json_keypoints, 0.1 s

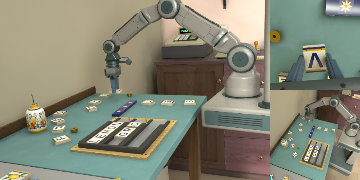R 673 87 60, 1 0 -100, -30 95 0, 41. Base. Camera -226 1309 398, 52 -82 -22, -85 -52 -8
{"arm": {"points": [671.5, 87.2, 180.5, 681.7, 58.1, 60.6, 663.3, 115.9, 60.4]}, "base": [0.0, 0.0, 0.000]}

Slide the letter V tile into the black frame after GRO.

{"arm": {"points": [629.3, 126.1, 188.2, 636.4, 101.2, 68.3, 622.2, 149.9, 68.1]}}
